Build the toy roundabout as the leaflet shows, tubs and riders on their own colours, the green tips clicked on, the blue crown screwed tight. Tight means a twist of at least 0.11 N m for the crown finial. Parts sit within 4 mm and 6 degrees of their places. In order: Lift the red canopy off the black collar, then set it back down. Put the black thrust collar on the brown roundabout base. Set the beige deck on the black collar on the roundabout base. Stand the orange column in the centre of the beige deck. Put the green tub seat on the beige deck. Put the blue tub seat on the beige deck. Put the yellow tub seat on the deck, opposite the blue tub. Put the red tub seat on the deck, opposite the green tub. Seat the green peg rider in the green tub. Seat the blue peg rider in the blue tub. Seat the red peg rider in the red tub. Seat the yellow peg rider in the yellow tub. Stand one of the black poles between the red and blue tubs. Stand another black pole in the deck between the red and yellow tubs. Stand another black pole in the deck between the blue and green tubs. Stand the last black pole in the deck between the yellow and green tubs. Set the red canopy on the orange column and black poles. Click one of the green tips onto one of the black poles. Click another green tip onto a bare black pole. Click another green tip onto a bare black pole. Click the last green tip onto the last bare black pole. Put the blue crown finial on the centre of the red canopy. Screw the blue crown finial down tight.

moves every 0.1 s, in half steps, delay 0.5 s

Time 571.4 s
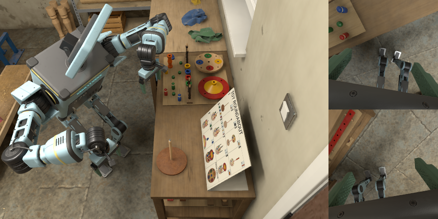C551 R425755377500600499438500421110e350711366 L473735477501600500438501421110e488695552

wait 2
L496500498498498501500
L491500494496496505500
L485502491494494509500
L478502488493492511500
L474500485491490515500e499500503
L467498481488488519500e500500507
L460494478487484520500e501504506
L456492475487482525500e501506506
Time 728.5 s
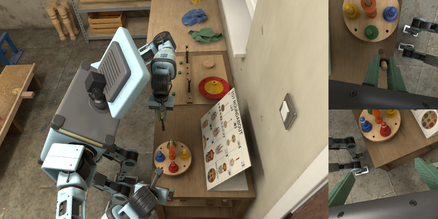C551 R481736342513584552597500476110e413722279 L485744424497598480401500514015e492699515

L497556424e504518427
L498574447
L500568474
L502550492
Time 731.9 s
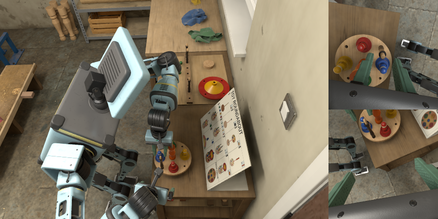C551 R481737342513584553597500476110e413722278 L482752387497598478401500514036e497698476

L516504608501494502500e471518612
L526504606501494502500e465526609
L531504603502494499500e458526602
L538504602502494499500e452530596
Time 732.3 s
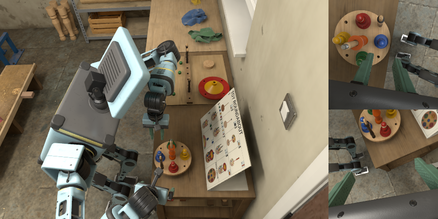C551 R481737342513584553597500476110e413722278 L480748407498598478401501510036e496696495

L544504600501494502500e447534589
L549504597501494502500e446532579
L550504596502494499500e447532566
L550504596502492499500e446530560
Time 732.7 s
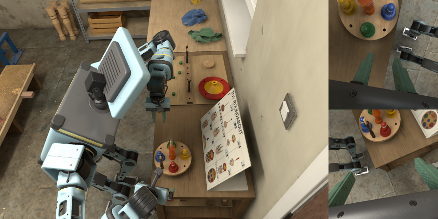C551 R481737342513584553597500476110e413722278 L483748431499598478400500506036e490700520

L550504596e444522554
L549502594500494500500
L549502594502492499500
L550504596503492501500
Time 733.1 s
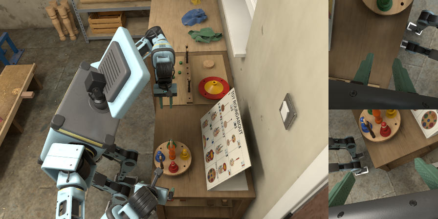C551 R481737342513584553597500476110e413722278 L492749453500598478400500501036e478707540

L550504596502494499500
L549506594500494500500
L549508594500494500500
L548518592502494499500
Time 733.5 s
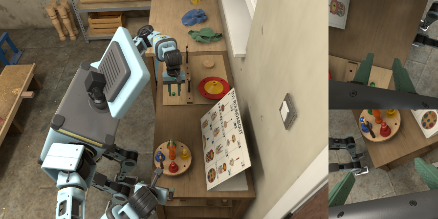C551 R481737342513584553597500476110e413722278 L504750474501598478400500496036e466713553

L545526583
L532532558502498499500
L517532532e494502501
L508520514
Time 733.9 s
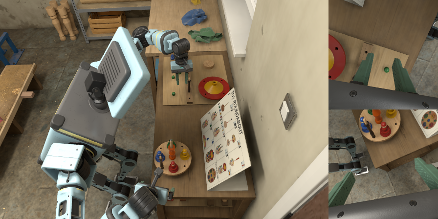C551 R481737342513584553597500476110e413722278 L515751496502598478400500491036e459717558

hold
hold
hold
hold
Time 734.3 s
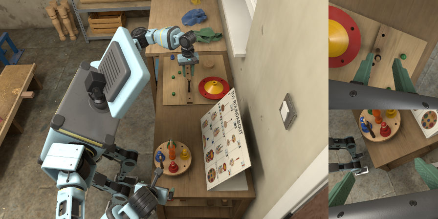C551 R481737342513584553597500476110e413722278 L524756513502598479401500488036e456720560

hold
hold
L501500497
hold
hold
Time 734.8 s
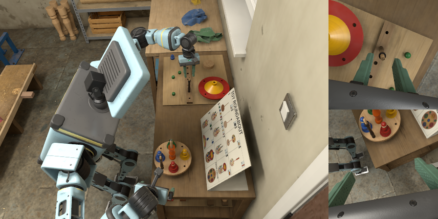C551 R481737342513584553597500476110e413722279 L525759515503598479401500488036e455720560

hold
L500516500
L500534500
L498544501
L500544500
L500536500
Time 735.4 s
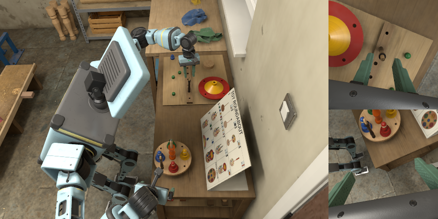C551 R481737342513584553597500476110e413722279 L525758514503598479401500488036e456720560

L500524500
L500512500
hold
hold
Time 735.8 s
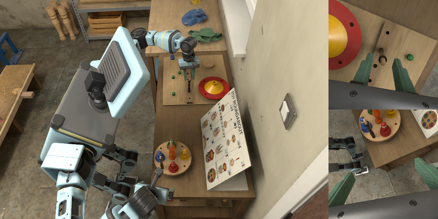C551 R481737342513584553597500476110e413722279 L525766515503598479401500488036e455722560

L500500500500498500464
hold
hold
hold
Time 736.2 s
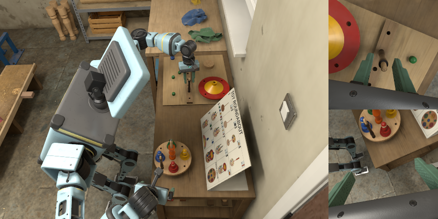C551 R481737342513584553597500476110e413722279 L525770514503598479401500488036e455723561

hold
hold
L500480500
L500460496
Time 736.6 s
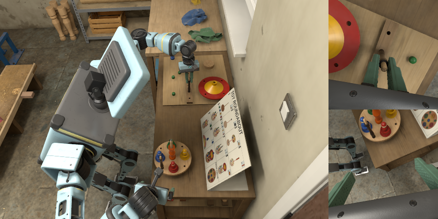C551 R481737342513584553597500476110e413722279 L525771514503598479401500487015e454723561

L497450476
L494450449
L492456423
Re502500499 L490464405e541474475
L489472396e546472469
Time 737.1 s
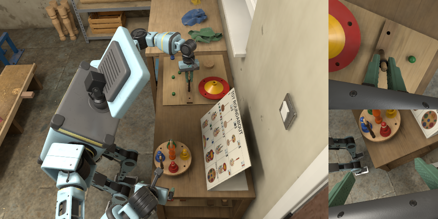C551 R481737342513584553597500476110e413722279 L525769514503598479401500487015e455723561

L489476396e549476465
L489480396e553478457
L490480393e556478451
L489484396e554478447
